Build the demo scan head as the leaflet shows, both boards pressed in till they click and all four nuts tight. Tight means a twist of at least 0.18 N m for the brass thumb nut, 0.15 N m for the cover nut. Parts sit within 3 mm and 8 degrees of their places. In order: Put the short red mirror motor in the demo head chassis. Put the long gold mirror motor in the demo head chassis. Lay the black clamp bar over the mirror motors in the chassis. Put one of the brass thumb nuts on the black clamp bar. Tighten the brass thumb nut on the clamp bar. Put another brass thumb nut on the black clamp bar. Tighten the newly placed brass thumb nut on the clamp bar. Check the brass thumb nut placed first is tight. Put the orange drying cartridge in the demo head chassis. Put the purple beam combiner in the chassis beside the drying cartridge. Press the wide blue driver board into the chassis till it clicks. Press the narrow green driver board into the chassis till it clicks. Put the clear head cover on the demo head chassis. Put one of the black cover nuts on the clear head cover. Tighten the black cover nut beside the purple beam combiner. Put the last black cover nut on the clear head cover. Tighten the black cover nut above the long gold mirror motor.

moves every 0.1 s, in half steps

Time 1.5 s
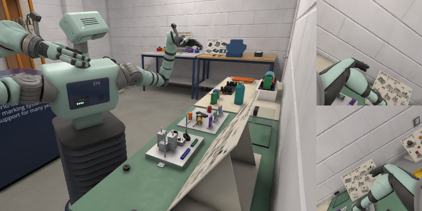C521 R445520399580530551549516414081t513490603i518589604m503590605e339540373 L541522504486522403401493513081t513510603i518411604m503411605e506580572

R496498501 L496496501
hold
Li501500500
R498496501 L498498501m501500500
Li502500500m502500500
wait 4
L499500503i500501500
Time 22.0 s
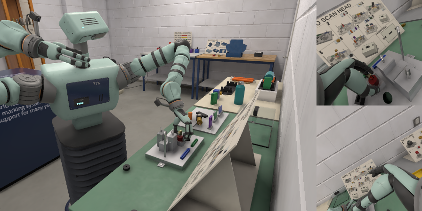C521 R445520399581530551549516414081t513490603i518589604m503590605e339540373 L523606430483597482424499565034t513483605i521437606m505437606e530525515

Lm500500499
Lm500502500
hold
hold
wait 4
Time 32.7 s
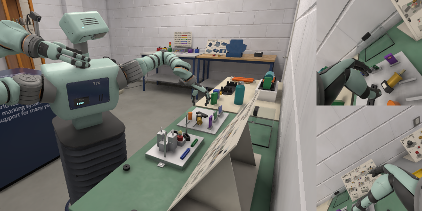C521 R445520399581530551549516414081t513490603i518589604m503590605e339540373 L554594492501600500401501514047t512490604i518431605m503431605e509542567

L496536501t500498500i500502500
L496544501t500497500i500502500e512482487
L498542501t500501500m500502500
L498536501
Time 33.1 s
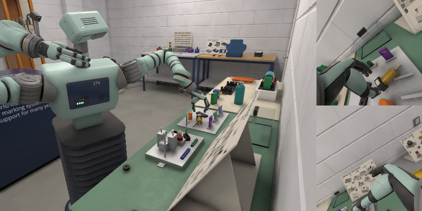C521 R445520399581530551549516414081t513490603i518589604m503590605e339540373 L554604492501600500401501514041t513487604i518434605m503433605e511539565

L498530501
L496522501
L496510501
hold
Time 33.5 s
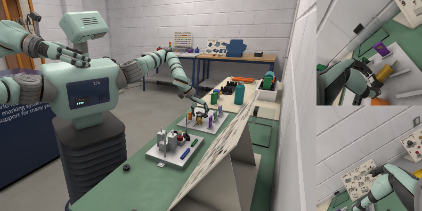C521 R445520399580530551549516414081t513490603i518589604m503590605e339540373 L554609492501600500401501514041t512488604i518434605m503434605e513539564

hold
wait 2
Lt500495500i500505500m500505500
hold
Li500505500m500505500
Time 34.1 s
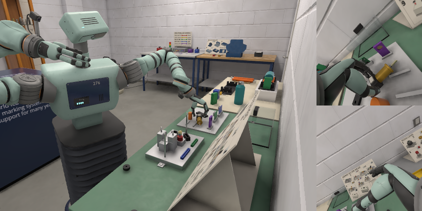C521 R445520399580530551549516414081t513490603i518589604m503590605e339540373 L554609492501600500401501514035t513485605i518438605m503437605e513539564

Lt500496500i500505500m500505500
Lt500496500i500505500m500505500
Lt500496500i500506500m500505500
Lt500495500i500501500m500505500
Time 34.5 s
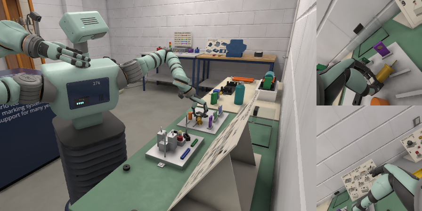C521 R445520399580530551549516414081t513490603i518589604m503590605e339540373 L554609492501600500401501514027t513481605i518442606m503443606e513539564

L498498501t500495499i500504499m500502499
Lt501484496i500510497m500504498
Lt502475491i499517494m500507496
L498488501t503474491i499518494m500509497
L498470501t503473491i499519494m500510497
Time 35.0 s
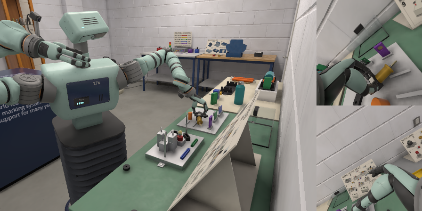C521 R445520399580530551549516414081t513490603i518589604m503590605e339540373 L554609492501600500401501514023t513479604i517443605m503443605e512539564

L497458499501498502500
L493458494500492500500
L489464489500484500500t502473490
L485470482500478500500
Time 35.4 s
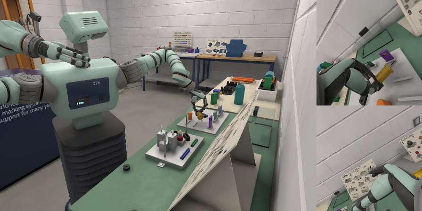C521 R445520399581530551549516414081t513490603i518589604m503590605e339540373 L552600490500600500400500505023t513480605i516444606m503444605e513538564

L480474475500472500500
L477472472500466500500
L478474474500468500500
L481478477500474500500
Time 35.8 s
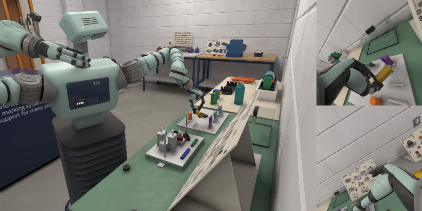C521 R446520399580530551549516414081t513490603i518589604m503590605e339540373 L548595484500600500402500482023t513479605i516444606m503444605e521535555

L484478480500476500500
L482476479500474500500
L479476478500470500500
L478476476500470500500
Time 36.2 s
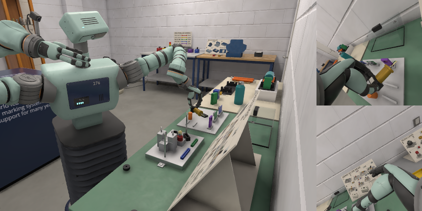C521 R445520399581530551549516414081t513490603i518589604m503590605e339540373 L544591480500600500408500461023t513479605i516444606m503444605e527532545

L481476477500474500500
L484478480500476500500
L482480481500476500500
L479476478500470500500
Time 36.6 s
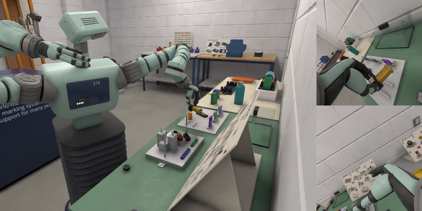C521 R445520399581530551549516414081t513490603i518589604m503590605e339540373 L541587475500600500417500444023t513479605i516444606m503444605e532530535

L478476476500470500500
L482480479500476500500
L484482480500478500500e506482457
L479480478500472500500e503474450
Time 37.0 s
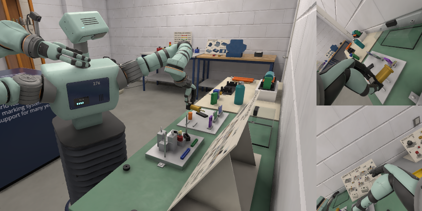C521 R445520399581530551549516414081t513490603i518589604m503590605e339540373 L537583469500600500431500428023t513479605i516444606m503444605e534527525

L478478476500470500500e502478448
L482480479500476500500t501474490e499480458
L482484479500478500500e498480460
L481482477500474500500e497480456
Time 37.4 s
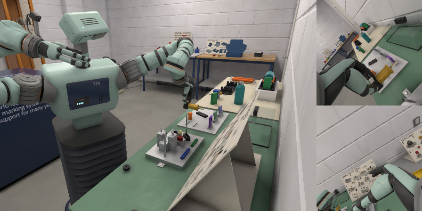C521 R445520399581530551549516414081t513490603i518589604m503590605e339540373 L533579464500600500447500415023t512479604i516444606m503444605e534522516

L480482475500472500500e497482456
L480484475500472500500e495484459
L481486477500474500500e494486462
L483488478500476500500e494488466
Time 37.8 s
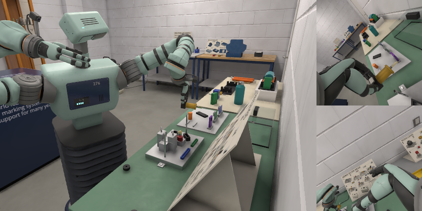C521 R445520399581530551549516414081t513490603i518589604m503590605e339540373 L529577458500600501465501406023t511479604i516444606m503444605e533519507

L483488477498476501500e493488464
L479488473498474501500e492490462
L480488475500474500500e492492462
L483490478500476500500e494496468
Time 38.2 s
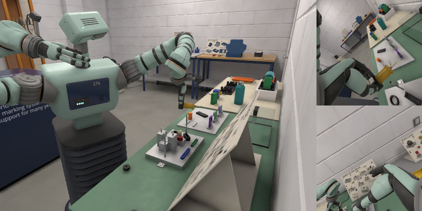C521 R445520399581530551549516414081t513490603i518589604m503590605e339540373 L525575452500600501484501401023t511479604i516444606m503444605e531516499

L483492477500476500500
L479494473500472500500
L481494473498472501500e496506467
L485496478498478501500e495502476
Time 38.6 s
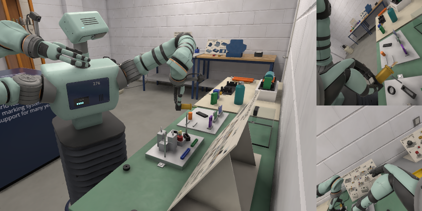C521 R445520399580530551549516414081t513490603i518589604m503590605e338540373 L521574446499600500505500400023t511479604i516444606m503444605e531517493

L483496478500478500500e497506474
L481498473499472498500e499514468
L481500471499472498500
L485500478498478501500
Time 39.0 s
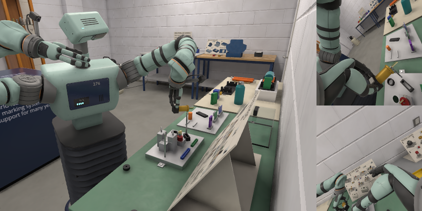C521 R445520399581530551549516414081t513490603i518589604m503590605e339540373 L518575441500600501522501402023t511479604i516444606m503444605e531519487

L485500478498478501500
L482504475500472500500
L481504473500472500500
L485504476498476501500
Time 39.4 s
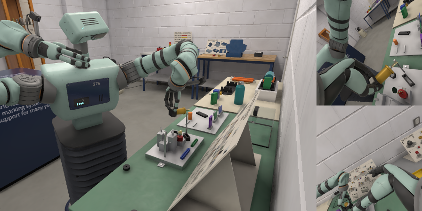C521 R445520399581530551549516414081t513490603i518589604m503590605e339540373 L514576434500600501542500409023t511480604i516444606m503444605e531524483

L485506478498476501500
L485508476500474500500
L482508475500472500500
L483510477498474501500
